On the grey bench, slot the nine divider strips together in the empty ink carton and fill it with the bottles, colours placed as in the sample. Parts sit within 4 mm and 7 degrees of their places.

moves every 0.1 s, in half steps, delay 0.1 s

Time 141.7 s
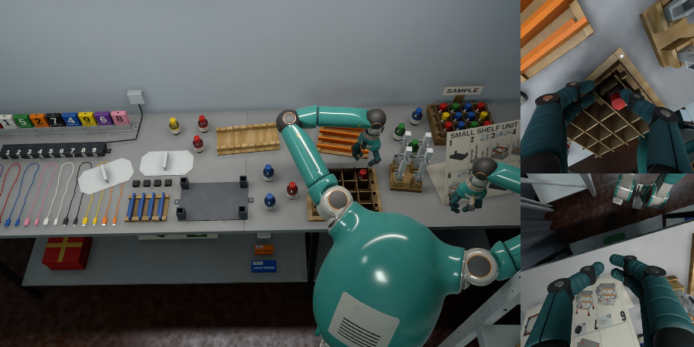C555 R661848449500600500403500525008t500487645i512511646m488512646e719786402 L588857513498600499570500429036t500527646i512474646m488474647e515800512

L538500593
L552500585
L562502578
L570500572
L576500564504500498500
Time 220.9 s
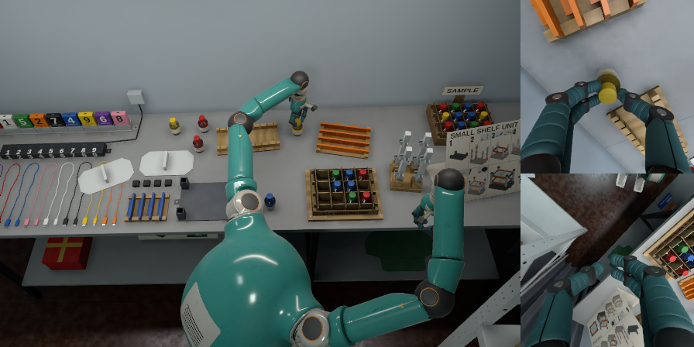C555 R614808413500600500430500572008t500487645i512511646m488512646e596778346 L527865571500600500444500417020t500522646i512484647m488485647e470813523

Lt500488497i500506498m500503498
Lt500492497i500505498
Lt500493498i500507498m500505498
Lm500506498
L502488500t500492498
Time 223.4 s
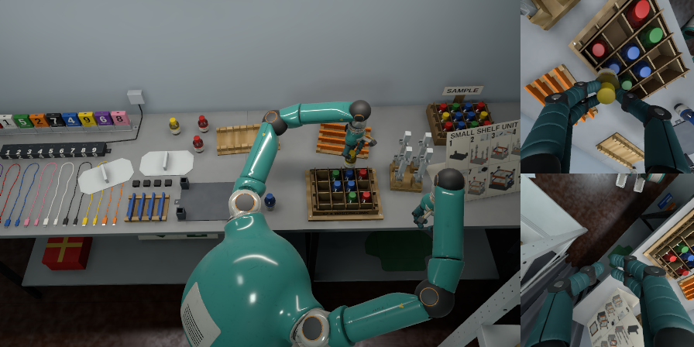C555 R614808413500600500430500572008t500487645i512511646m488512646e596778346 L574840504501600500431500428017t500518645i512483647m488484646e502805517

L550502427498504500500
L540504443500504500500
L527510463
L514508482
L504504494
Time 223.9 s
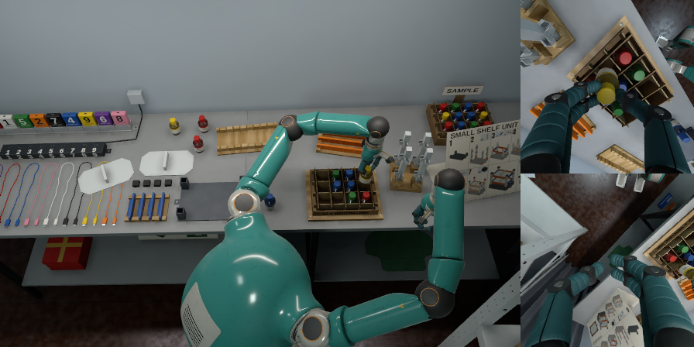C555 R614808412500600500430500572008t500487645i512511646m488512646e596778346 L585842488500600500429500430017t500518645i512483647m488484646e516804510

hold
hold
hold
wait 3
L498514500
L498528498
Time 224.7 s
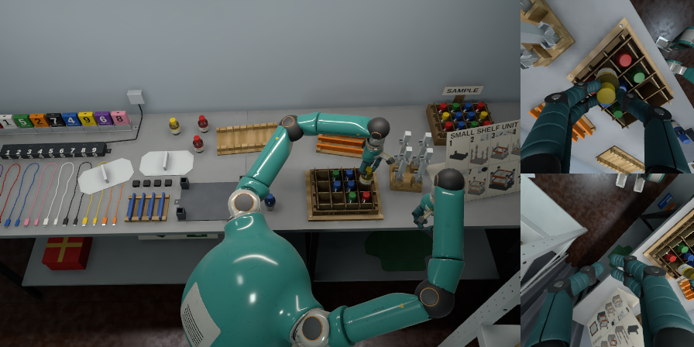C555 R614808413500600500430500572008t500487645i512511646m488512646e596778346 L585843488501600499429500430017t500518645i512483647m488484646e516804509

L500528498
L500522498
L498520500
L500522500
L500528500
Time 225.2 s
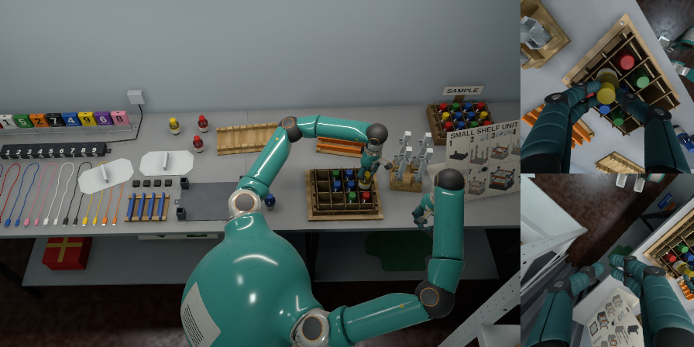C555 R614808413500600500430500572008t500487645i512511646m488512646e596778346 L585850488501600499429500430017t500518645i512483647m488484646e516808511

L500534500500502500500
L500538502
L500538500
L500536500
L500530500e496506504
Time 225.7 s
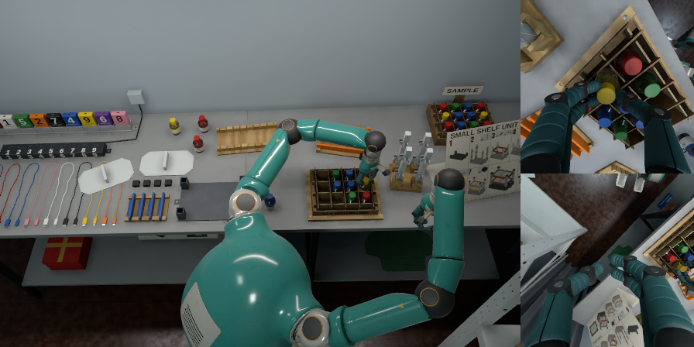C555 R614808413500600500430500572008t500487645i512511646m488512646e596778346 L585860488501600499428500430017t500518645i512483647m488484646e515812512

L498526500
L500516500
L500510500
hold
hold
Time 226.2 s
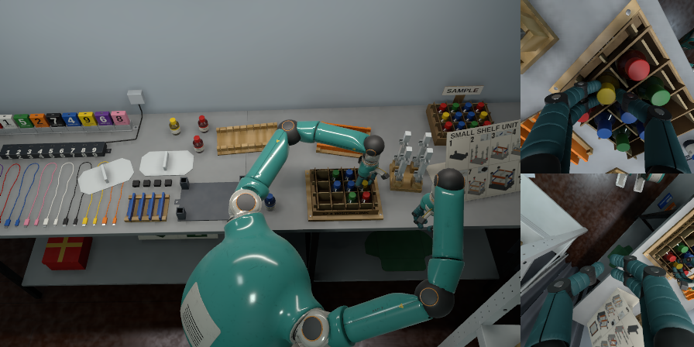C555 R614808412500600500430500572008t500487645i512511646m488512646e596778346 L585865488501600499428500430017t500518645i512484647m488484646e515814513

L500500500
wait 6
Li500510496m500507498
Li500509496m500506498
Lt500495498i500504498m500503499
Lt500501500i500499500m500499500
Lt500502500i500498500m500498500
Lt500503500i500497500m500497500
Lt500504500i500496500m500496500
Lt500507500i500492500m500492500
hold
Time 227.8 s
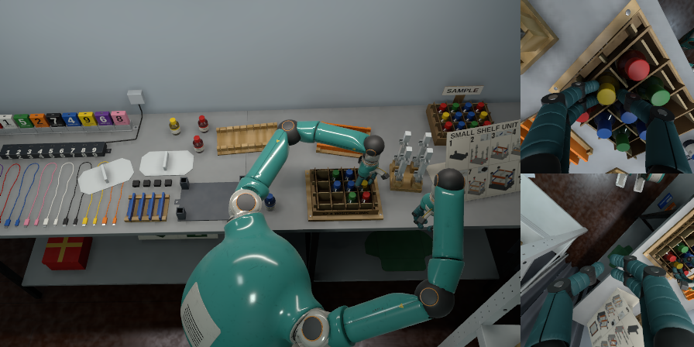C555 R614808413500600500430500572008t500487645i512511646m488512646e596778346 L585865488501600499428500430025t500522645i512480646m488481646e515814513

hold
Li500498500
hold
L498488504
L496472508
L481466526
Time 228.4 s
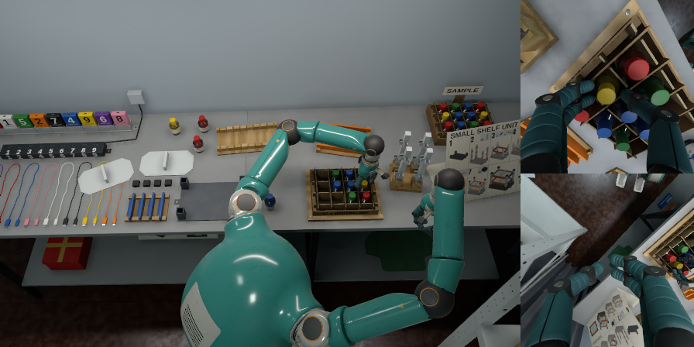C555 R614808413500600500430500572008t500487645i512511646m488512646e596778346 L585864488501600499428500430036t500527645i512474646m488474647e514813513

L463470551
L450478571
L444488581500502500500
L442496582
L442498582
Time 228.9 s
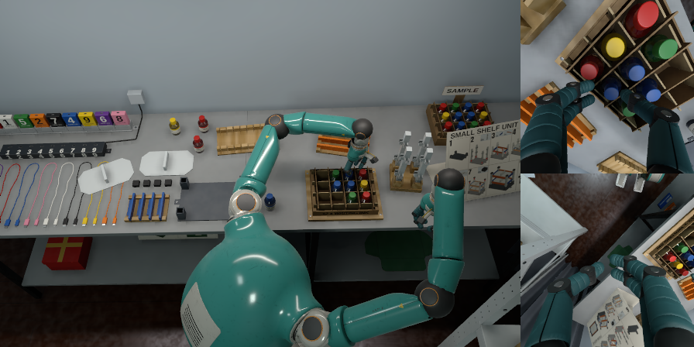C555 R614808413500600500430500572008t500487645i512511646m488512646e596778346 L574857503501600500428500431036t500527645i512474646m488474646e502811518

L442500582500502502500
L442500582
L442500580e442492508
L442500582500502500500e444488505
L442500582
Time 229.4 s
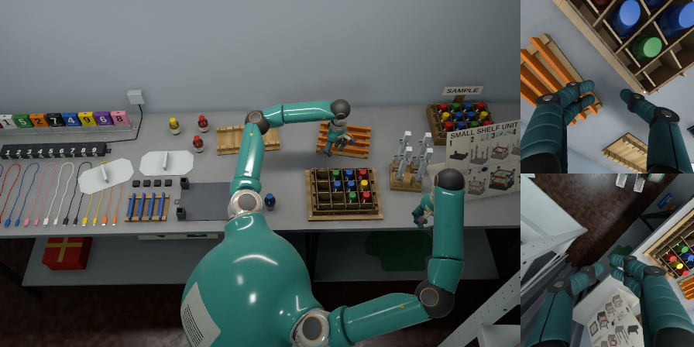C555 R614808413500600500430500572008t500487645i512511646m488512646e596778346 L558857525501600499427500432036t500527645i512474646m488474646e484810522

L440500582500502502500
L444500577
L450502569
L463500553
L475500535
